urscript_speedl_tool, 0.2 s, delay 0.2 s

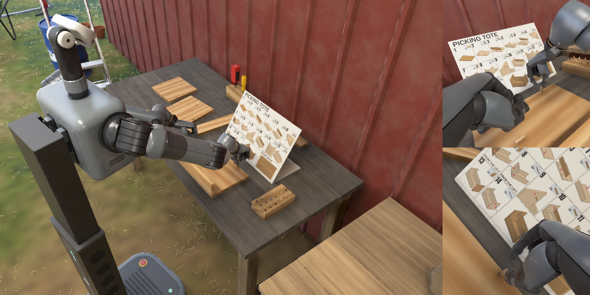R 73 1206 1286, 5 100 -3, 65 -1 76, 7, tips 17 30 123, 25 63 125, 6 43 74, -13 40 66. L -149 1126 1340, 32 87 -37, -92 19 -36, 0, tips 38 -63 102, 25 -43 65, 6 -41 65, -13 -38 59. Base. Camera 2048, -1 66 76, 100 1 0

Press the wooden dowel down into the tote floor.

speedl(in_tool([0.001, 0.006, 0.035, -0.03, 0.02, -0.05]), a=5) # right
rq_move(235) # right
set_thumb([0.000, 0.000, 0.000]) # right
set_index([0.000, 0.000, 0.000]) # right
set_middle([0.000, 0.000, 0.000]) # right
set_ring([0.000, 0.000, 0.000]) # right
speedl(in_tool([0.000, 0.000, 0.000, 0.00, 0.00, 0.00]), a=5) # left
rq_move(255) # left
set_thumb([0.000, 0.000, 0.000]) # left
set_index([0.000, 0.000, 0.000]) # left
set_middle([0.000, 0.000, 0.000]) # left
set_ring([0.000, 0.000, 0.000]) # left
set_base([0.000, 0.000, 0.00])
